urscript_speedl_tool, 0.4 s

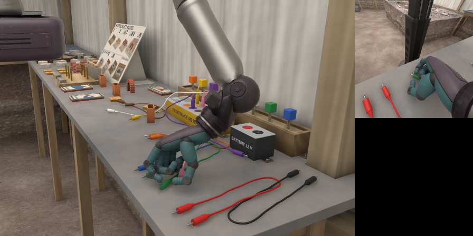R -17 342 611, -17 88 -44, -93 0 37, 10, tips 18 29 106, 18 65 108, 6 43 74, -10 40 67, -21 39 59. Base. Camera 352, 0 31 95, 100 -1 0

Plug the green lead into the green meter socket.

speedl(in_tool([-0.038, 0.005, -0.018, -0.04, -0.04, 0.11]), a=5)
rq_move(229)
set_thumb([0.000, 0.000, 0.000])
set_index([0.000, 0.000, 0.000])
set_middle([0.000, 0.000, 0.000])
set_ring([0.000, 0.000, 0.000])
set_little([0.000, 0.000, 0.000])
set_base([0.000, 0.000, 0.000])
